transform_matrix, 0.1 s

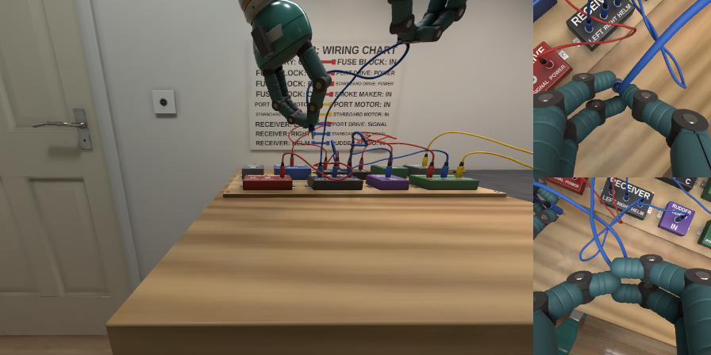R 469 -196 249, 32 12 -94, 42 -91 3, 0, tips 0 -10 129, 12 -1 130, -12 -2 129. L 497 -69 159, 20 -45 -87, -73 -66 18, 0, tips 0 6 145, 12 -13 148, -12 -3 144. Base. Head 0 13. Camera 190 0 124, 98 0 -22, 0 -100 0
right matrix: 0.850 0.417 0.322 0.469 0.400 -0.908 0.120 -0.196 0.342 0.027 -0.939 0.249; gripper: 0.000; thumb: 0.000 -0.010 0.129; index: 0.012 -0.001 0.130; middle: -0.012 -0.002 0.129
left matrix: 0.653 -0.729 0.203 0.497 -0.597 -0.661 -0.455 -0.069 0.466 0.176 -0.867 0.159; gripper: 0.000; thumb: 0.000 0.006 0.145; index: 0.012 -0.013 0.148; middle: -0.012 -0.003 0.144
base: 0.000 0.000 0.000
head: 0.000 0.219

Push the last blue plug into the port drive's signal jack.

right matrix: 0.835 0.457 0.308 0.483 0.446 -0.888 0.109 -0.175 0.324 0.046 -0.945 0.239; gripper: 0.001; thumb: 0.000 -0.008 0.127; index: 0.012 -0.003 0.129; middle: -0.012 -0.003 0.129
left matrix: 0.704 -0.668 0.239 0.517 -0.565 -0.732 -0.381 -0.044 0.430 0.133 -0.893 0.167; thumb: 0.000 -0.003 0.141; index: 0.012 0.000 0.143; middle: -0.012 -0.001 0.144
